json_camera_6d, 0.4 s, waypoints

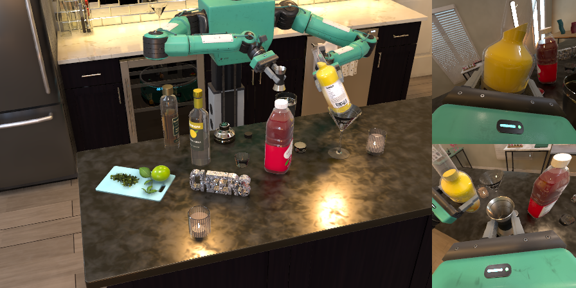R 253 -261 1919, 61 74 -27, -72 38 -59, 29. L 451 -238 1907, -8 53 -85, -88 36 31, 81. Base. Camera 1042, -2 -85 -52
{"right": {"position": [0.253, -0.261, 1.919], "rotation": [0.332, -0.554, -0.763, -0.718, 0.376, -0.586], "gripper": 0.029}, "left": {"position": [0.451, -0.238, 1.907], "rotation": [-0.472, -0.769, -0.432, -0.878, 0.364, 0.311], "gripper": 0.081}, "base": [0.000, 0.000, 0.000]}

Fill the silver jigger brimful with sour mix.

{"right": {"position": [0.276, -0.246, 1.939], "rotation": [0.337, -0.567, -0.752, -0.697, 0.386, -0.604], "gripper": 0.000}, "left": {"position": [0.450, -0.241, 1.906], "rotation": [-0.772, -0.565, -0.291, -0.632, 0.633, 0.447], "gripper": 0.071}, "base": [0.000, 0.000, 0.000]}
